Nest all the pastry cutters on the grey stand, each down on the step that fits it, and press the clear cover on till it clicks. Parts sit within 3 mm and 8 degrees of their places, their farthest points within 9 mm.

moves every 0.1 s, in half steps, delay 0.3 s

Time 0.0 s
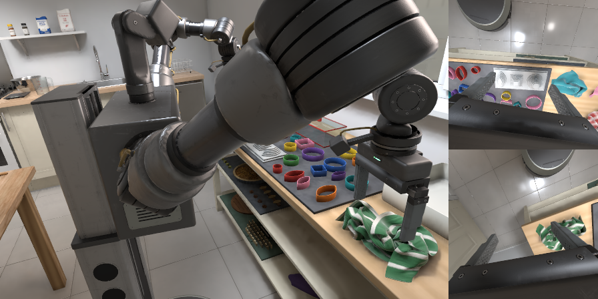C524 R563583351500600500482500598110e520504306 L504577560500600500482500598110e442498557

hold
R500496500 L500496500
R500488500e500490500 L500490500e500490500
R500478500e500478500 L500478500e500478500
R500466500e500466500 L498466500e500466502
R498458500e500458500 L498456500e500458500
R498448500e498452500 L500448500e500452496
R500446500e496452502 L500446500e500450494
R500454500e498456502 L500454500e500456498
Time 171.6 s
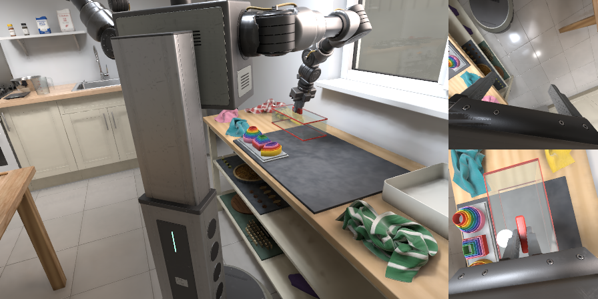C524 R581605586487591539594500533015e608509509 L388525598500600500408500539110e356445544

R390468461
R392472461
R396480463
R404488465
R430502475
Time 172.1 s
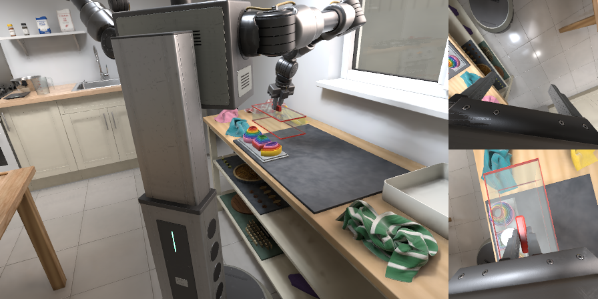C524 R554596577487591539594500533015e605503513 L388525598500600500408500539110e356445544

R458512484
R482510492
R494504496
hold
hold
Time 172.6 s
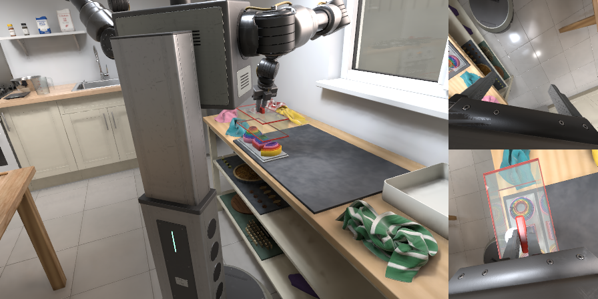C524 R535596570486591539594500533015e596503522 L387525598500600500408500539110e356445544

hold
R502516498
R504536498
R504552498
R502556498e498540502
R500556498
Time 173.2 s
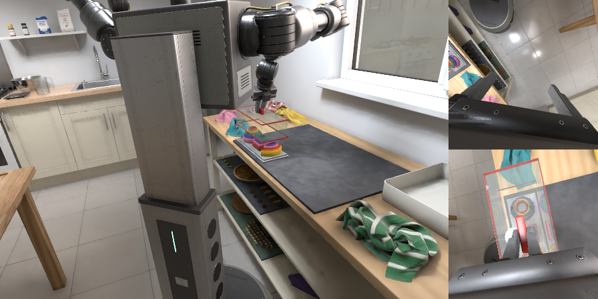C524 R535598570486591539594500533015e595504523 L388525598500600500408500539110e356445544

R498550498
R498544498
R500534498
R500526500
R502516500502500500500
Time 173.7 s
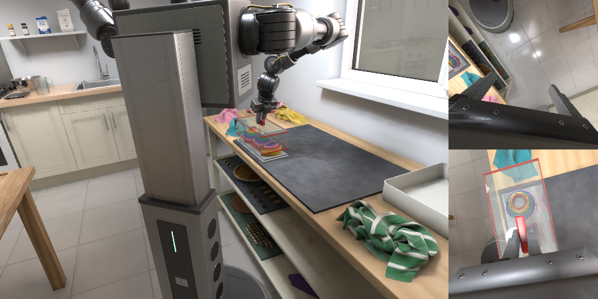C524 R535611570486591539594500533015e595515523 L388525598500600500408500539110e356445544

R500508500
hold
hold
hold
hold
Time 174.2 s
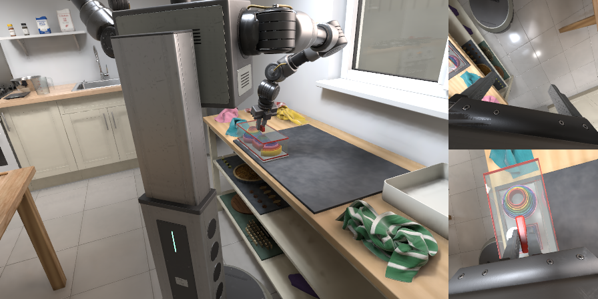C524 R535618570486591539594500534015e595520522 L388525598500600500408500539110e356445544

R500504498
R500510498
R500514498
R500520498
R502524498
R502528498
